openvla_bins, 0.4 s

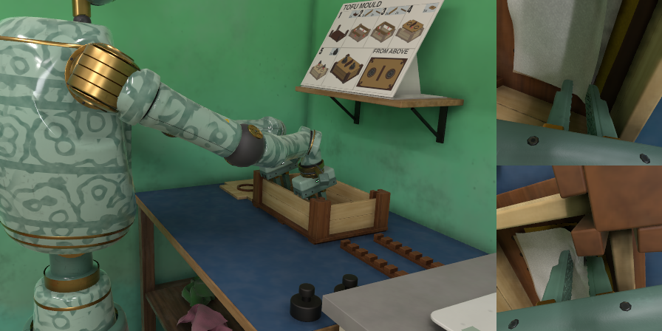R 199 131 1325, 22 91 35, -87 35 -36, 17. L 113 86 1497, 22 91 35, -87 35 -36, 17. Base. Camera 1307, 2 -97 -23

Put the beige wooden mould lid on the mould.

126 101 120 129 129 127 46 126 101 120 129 129 127 46 128 128 128
